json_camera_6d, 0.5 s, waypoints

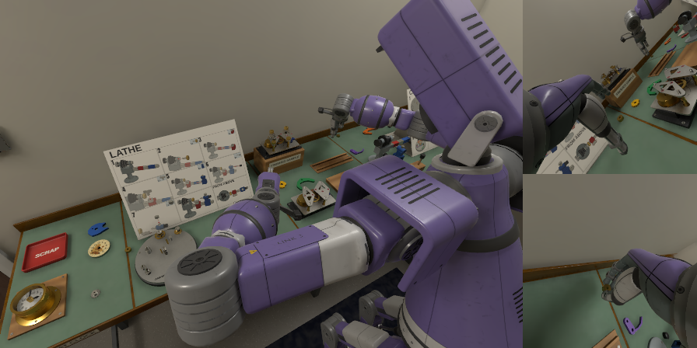R 338 -191 1181, 0 74 67, 34 -63 70, 10, tips 15 33 124, 24 60 125, 6 57 125, -10 41 57. L 32 60 822, -2 36 93, -10 93 -36, 96, tips 15 12 123, 24 -105 124, 6 -106 125, -10 -40 66. Base. Camera 713, 0 -74 -67
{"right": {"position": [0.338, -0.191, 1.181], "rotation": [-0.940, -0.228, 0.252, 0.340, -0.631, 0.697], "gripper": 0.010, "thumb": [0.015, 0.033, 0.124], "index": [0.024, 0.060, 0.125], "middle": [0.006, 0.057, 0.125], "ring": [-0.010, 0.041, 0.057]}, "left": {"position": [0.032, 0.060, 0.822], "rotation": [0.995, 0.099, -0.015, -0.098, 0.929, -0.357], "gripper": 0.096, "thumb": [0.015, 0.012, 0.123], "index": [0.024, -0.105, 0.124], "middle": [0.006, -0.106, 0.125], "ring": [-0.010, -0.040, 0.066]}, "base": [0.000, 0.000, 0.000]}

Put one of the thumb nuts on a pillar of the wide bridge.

{"right": {"position": [0.307, -0.144, 1.076], "rotation": [-0.998, 0.043, -0.051, -0.067, -0.666, 0.743], "gripper": 0.000, "thumb": [0.016, 0.041, 0.122], "index": [0.023, 0.055, 0.123], "middle": [0.006, 0.053, 0.123], "ring": [-0.010, 0.043, 0.055]}, "left": {"position": [0.032, 0.060, 0.822], "rotation": [0.995, 0.099, -0.015, -0.098, 0.929, -0.358], "gripper": 0.096, "thumb": [0.015, 0.012, 0.123], "index": [0.024, -0.106, 0.124], "middle": [0.005, -0.106, 0.125], "ring": [-0.010, -0.040, 0.066]}, "base": [0.000, 0.000, 0.000]}
